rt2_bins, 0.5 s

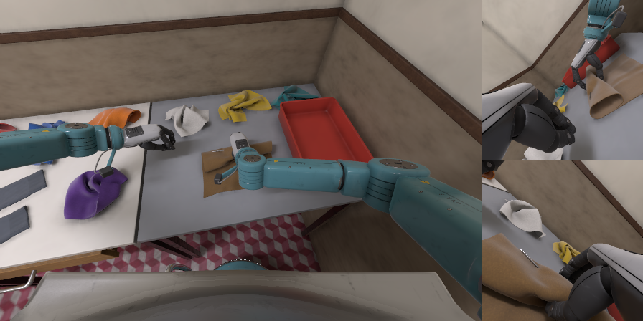R 520 15 28, 35 6 -94, 92 15 35, 27, tips 15 25 124, 21 68 126, 4 68 126. L 504 227 78, 25 -35 -90, -43 80 -43, 0, tips 14 -40 124, 22 -48 125, 4 -50 125. Base. Head 0 57. Camera 143 0 555, 54 0 -84, 0 -100 0

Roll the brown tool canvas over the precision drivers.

0 143 130 130 133 91 127 188 128 128 128 128 128 128 128 128 128 128 128 128 128 128 128 255 128 128 128 128 128 128 128 128 128 128 128 128 128 128
